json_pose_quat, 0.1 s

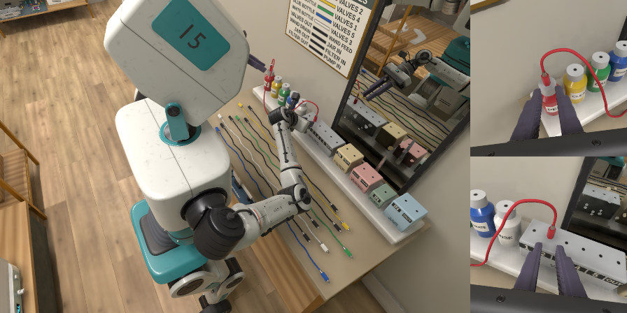R 634 120 127, 78 18 -60, 25 -97 4, 23. L 647 506 165, 74 -27 -61, -36 -93 -3, 23. Base. Camera -33 -473 942, 29 55 -78, 88 -48 -1
{"right": {"position": [0.634, 0.120, 0.127], "rotation": [0.040, -0.887, -0.120, -0.443], "gripper": 0.023}, "left": {"position": [0.647, 0.506, 0.165], "rotation": [0.067, 0.881, -0.174, 0.435], "gripper": 0.023}, "base": [0.000, 0.000, 0.000]}

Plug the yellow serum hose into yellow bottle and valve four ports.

{"right": {"position": [0.594, 0.111, 0.132], "rotation": [0.015, -0.902, -0.177, -0.393]}, "left": {"position": [0.626, 0.514, 0.168], "rotation": [0.043, 0.892, -0.229, 0.388]}}
